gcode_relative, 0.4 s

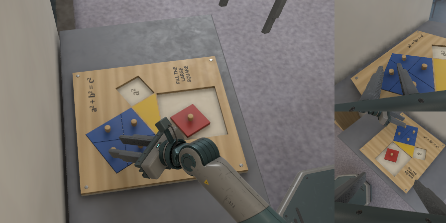R 433 -311 1083, 35 25 -90, 53 -85 -3, 128. L 792 -129 871, 62 -58 -53, -68 -73 0, 36. Camera 825 565 1955, -13 -58 -81, -98 21 0

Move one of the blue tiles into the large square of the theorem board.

T1 G91 G1 X0.0 Y-0.1 Z0.0
T2 G91 G1 X0.7 Y-1.2 Z0.0
